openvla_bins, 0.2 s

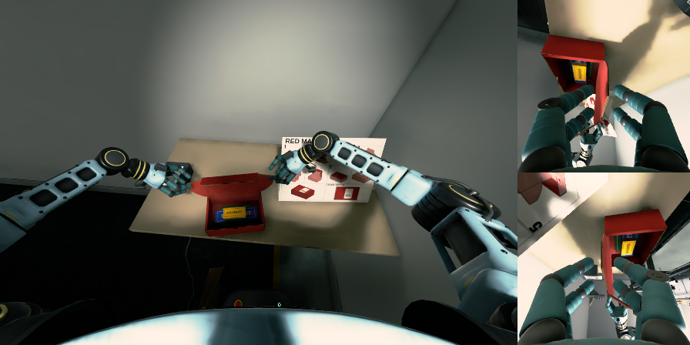R 63 7 664, -64 44 63, -3 80 -60, 26, tips 19 -21 131, 19 21 131, -19 21 131, -19 -22 131. L -273 41 638, 62 32 72, -28 -77 58, 26, tips 19 21 131, 19 -21 131, -19 -22 131, -19 21 131. Base. Head 0 52. Camera 731, 0 -61 -79

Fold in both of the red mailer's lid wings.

118 135 136 131 127 128 47 128 129 128 128 127 128 128 127 128 128 129 128 136 133 138 131 128 131 35 128 125 127 128 132 127 128 132 127 128 124 127 128 128 128 128 128
